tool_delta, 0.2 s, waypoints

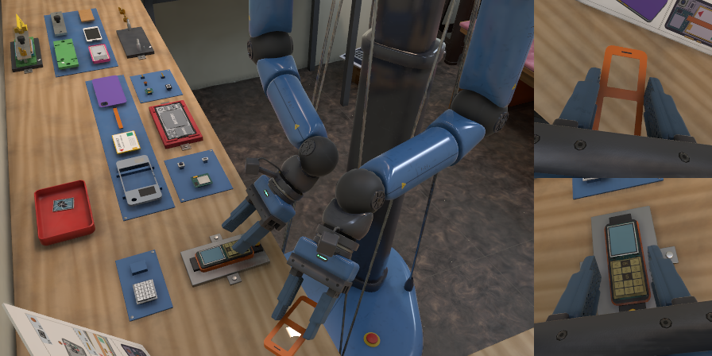R -55 737 677, -69 66 -29, -38 0 93, 51. L 49 683 449, -45 65 -62, -81 -1 59, 47. Base. Camera 796, 0 66 76, 100 -1 0

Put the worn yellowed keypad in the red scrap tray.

R495500504500500500486 L500500500500500500490 B500500500
